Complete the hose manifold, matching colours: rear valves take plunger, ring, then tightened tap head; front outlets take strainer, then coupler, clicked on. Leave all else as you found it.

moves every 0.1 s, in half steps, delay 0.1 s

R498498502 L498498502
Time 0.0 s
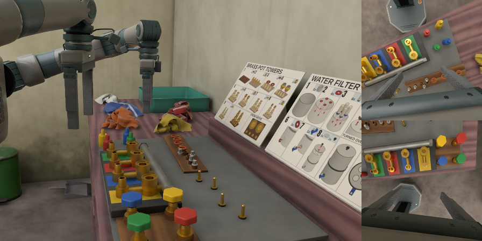C514 R440554452500600500502500400128e409502375 L474564539500600500498500600128e428510610

R498492502 L498492502
R498480502e503484503 L498480502e503484497
R498460502e503466503 L498460502e503466497
R498442502e503450503 L498442502e503450497
R498432502e503442503 L496432501e501442496
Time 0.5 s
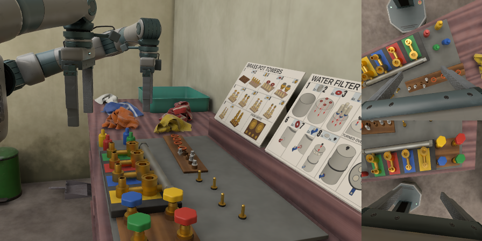C514 R440551452500600500502500400128e409498375 L474561539500600500498500600128e428506610

R498434502e503442503 L498434500e503442497
R498440500e503442503 L498440500e503444497
R498452500e504448501 L498452500e504450499
R498468500e504464499 L498468502e502468498
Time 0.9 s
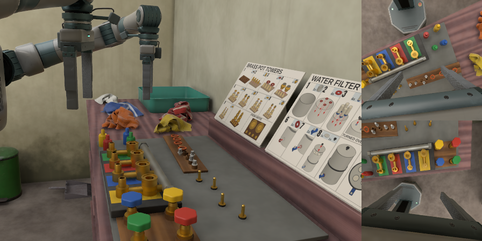C514 R440540452500600500502500400128e409488375 L474550539500600500498500600128e428496610

L498484502e502484500
hold
hold
hold
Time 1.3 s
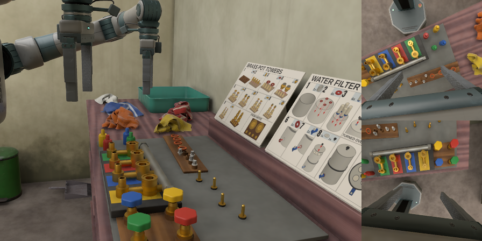C514 R440538452500600500502500400128e409486374 L474548539500600500498500600128e428494610

hold
hold
B504493508
B511481523
B518468539
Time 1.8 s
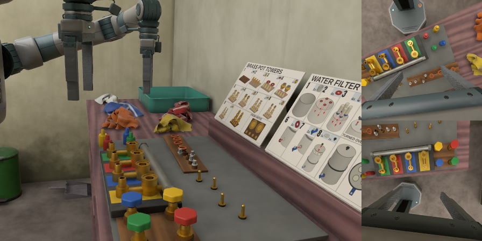C514 R443537453500600500505500400128e415486374 L474547541500600500495500600128e427494610

B524459550
B528453556
B528453556
B525459551
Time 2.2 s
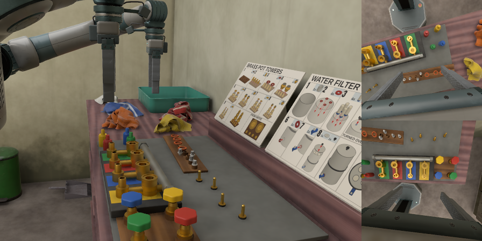C514 R464538454499600500521500402128e447486372 L480548546500600500479500598128e421494607

B519469540
B511481524
hold
hold
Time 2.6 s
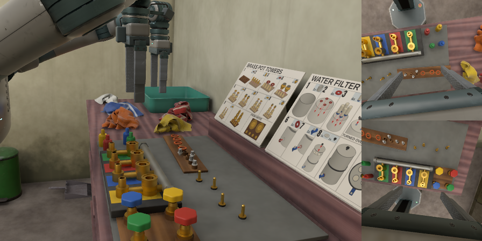C514 R473538456499600500529500404128e463485374 L482548549500600500471500596128e418494606

hold
hold
hold
R502502498
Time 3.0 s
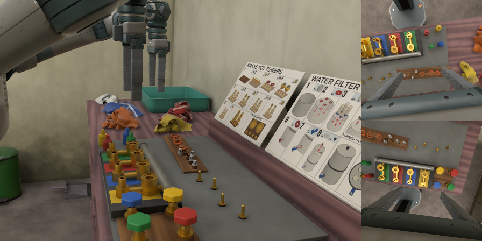C514 R472538457500600500529500404128e462486374 L481548550500600500471500596128e418494606

hold
hold
hold
hold
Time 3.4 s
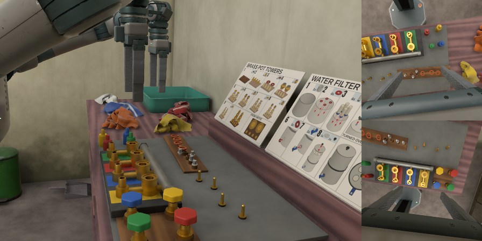C514 R472538457500600500529500404128e463486374 L481548549500600500471500596128e418494605

hold
R501514496 L501506494
R504530491 L505514487
R515554479 L518526467
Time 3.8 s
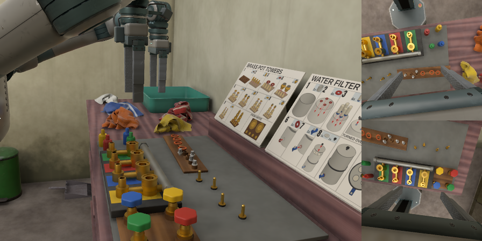C514 R472540456500600500529500404128e463487373 L481549549500600500471500596128e419494605

R526572465 L532536448
R537592453e499562459 L545546428
R543604444e494564454 L551554417500500500460
R546614441 L552562411500500500460
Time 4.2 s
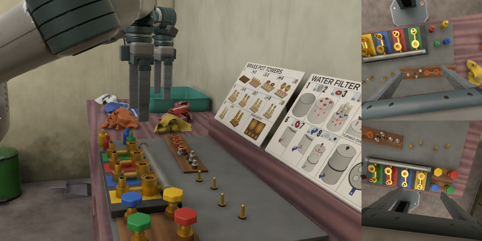C514 R478553450499600500529500404128e463495367 L488555539499600500471500596110e426498597

R546618441 L555566410500500498460
R548616441 L555572410500500498460
R546612441 L555574410498500498460e554542412
R543600446 L557576410498500498480e551544407
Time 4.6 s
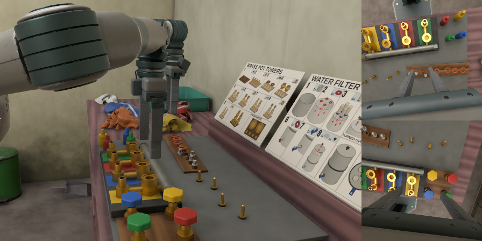C514 R486572440499600500529501404128e461507359 L497567525499600500471499596030e436504584

R537588453 L554576412e548546404
R526566467 L554578412e548554396
R517544479 L554578412e543554391
L555576410
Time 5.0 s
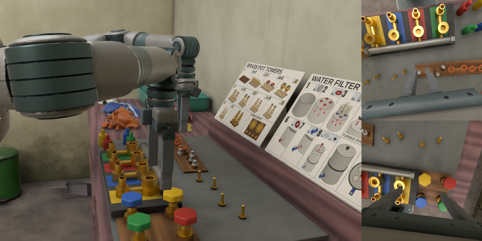C514 R492584434499600500529501404128e459514356 L507579511499600500471500596028e444511568

R501508496 L554574412
L551570419
L543564428
L532552450
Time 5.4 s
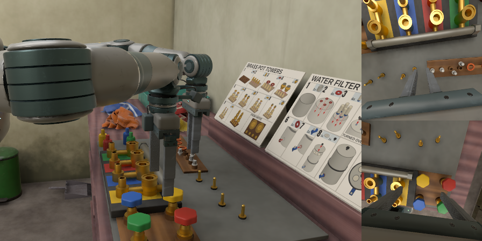C514 R492586433500600500529500404128e459514355 L516591497499600500471500596028e448520550

L519538469
L507522485
L501510494
hold
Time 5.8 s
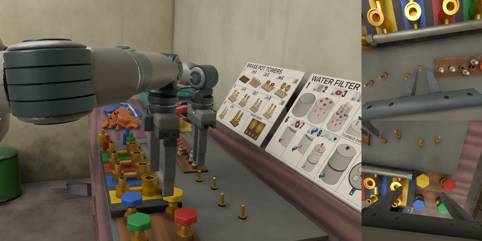C514 R492586433500600500529500404128e459514355 L518596493500600500471500596028e449523544

hold
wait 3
L495496503
R495496503
L495494503
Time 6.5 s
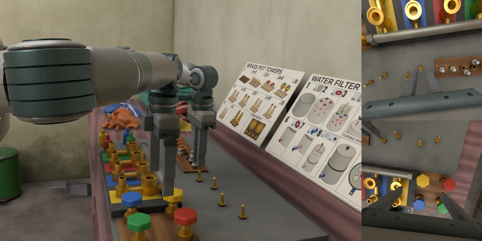C514 R492586433500600500529500404128e459514355 L518596493500600500471500596028e449524544

L495496503
hold
hold
hold
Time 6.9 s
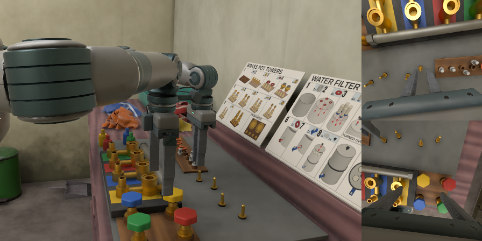C514 R492585434500600500529500404128e459514355 L518596493500600500471500596028e449523544

L498500500
L500506498
L503516497
L503528497
L500534498
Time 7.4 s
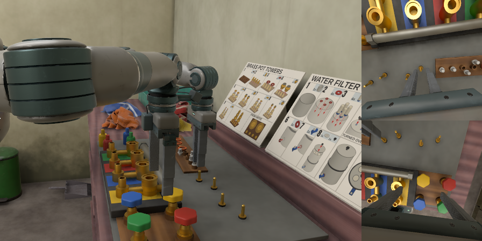C514 R492585434500600500529500404128e459514355 L519598493500600500471500596028e449525543

L498534500
L498524502
L498516502
hold
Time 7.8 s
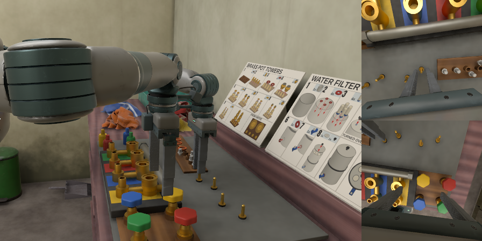C514 R492585434500600500529500404128e459514355 L519603492500600500471500596028e449528542

hold
hold
hold
L496498501500500500472
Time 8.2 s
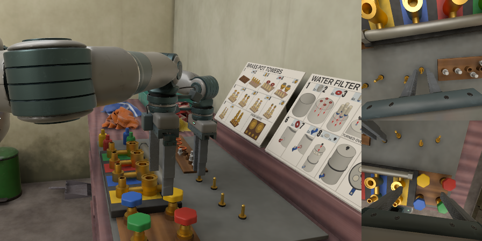C514 R492585434500600500529500404128e459514355 L519604492500600500471500596028e449528542

hold
hold
hold
L498494502
L498482502e502488492
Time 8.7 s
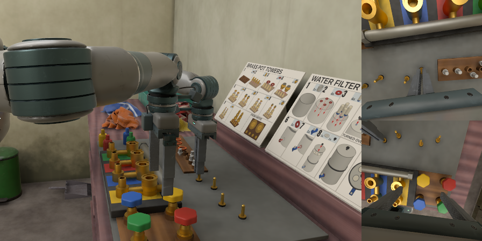C514 R492585434500600500529500404128e459514355 L519604492500600500471500596007e449528542

L495468503
R503498505 L490450506
R514500509 L479440512
R540502523 L457432529
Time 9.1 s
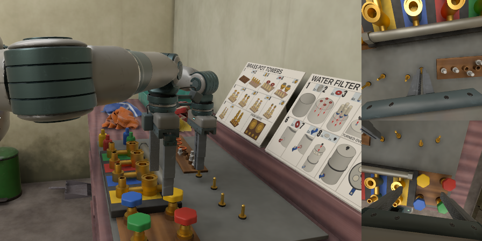C514 R492585434500600500529500404128e460514356 L518598493500600500471500596007e449524544

R566504537 L432432546e487450595
R589506550e552498571 L408436562e477450622
R604508556498500498460e557498584 L394440573e469450630
R612512560498500498460e557502593 L385448577e463456631
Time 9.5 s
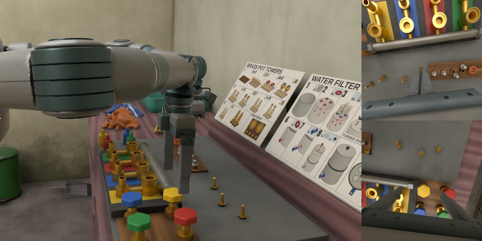C514 R505587441499600500529500404113e466514365 L507588501501600500471500596007e446516562

R614516560500500498460e556508596 L380452578
R612520558500500498460 L380460578
R608524557500500498460 L380466578
R590530547500500498460 L380474578
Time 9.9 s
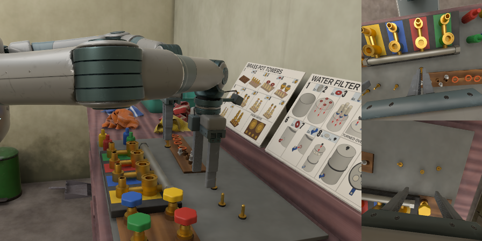C514 R523590450499600500529500404088e475515381 L488581513501600500471501596007e438509582

R569532538 L380482578
R542530524499500496461 L383492576
R520524513 L388502571e441498589
R507516506 L407512561
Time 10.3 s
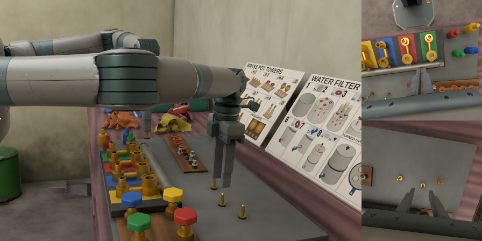C514 R532595455499600500529500404028e478518389 L470580524501600500471500596007e428508599

R502508502500500498500 L426520545
R500502500 L455526529
L474526515
L488520508
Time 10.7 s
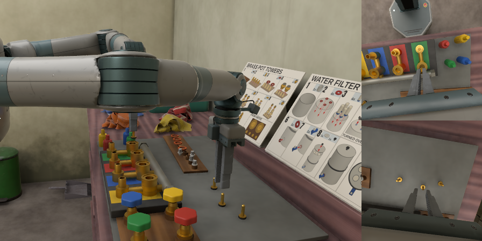C514 R532596455500600500529500404028e479519389 L461583530500600500471500596007e423509606

hold
hold
hold
hold
L498498500
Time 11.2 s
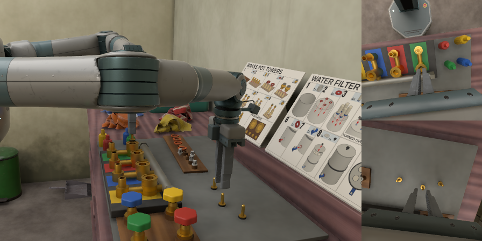C514 R532596455500600500529500404028e479519389 L461585530500600500471500596007e423510606

hold
L498498498
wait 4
R498500500 L500502500
R500506498 L500506500
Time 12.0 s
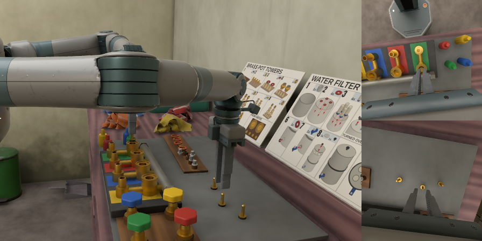C514 R532596455500600500529500404028e479519389 L461585530500600500471500596007e423510606

R501518496 L500516500
R501528496 L500524500
R500534498 L498530500
R498532500 L498530500
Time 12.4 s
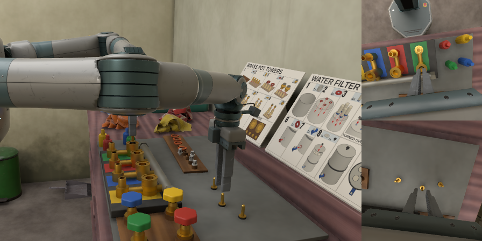C514 R533599455500600500529500404028e479521389 L461588530500600500471500596007e424512606

R498526502 L498526502
R498516502 L500516502
hold
hold
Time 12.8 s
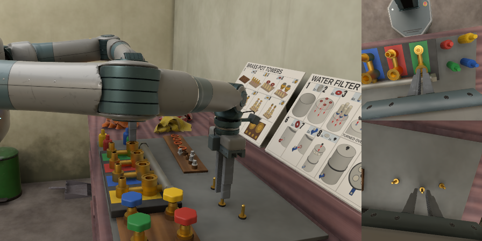C514 R533604455500600500529500404028e479523390 L461591530500600500471500596007e424514606

hold
hold
hold
R498498500500500500472 L498502500500500498513
hold
